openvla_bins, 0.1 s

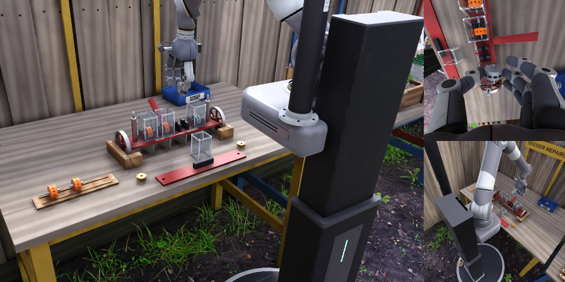R -113 -211 1432, -11 88 46, -44 -46 77, 34, tips 0 -31 176, 30 32 178, 0 26 178, -30 33 178. Base. Camera 719, 4 -88 -47

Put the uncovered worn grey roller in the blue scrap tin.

127 123 140 126 138 140 32 128 128 128 128 128 128 128 128 128 128 128 128 128 128 128
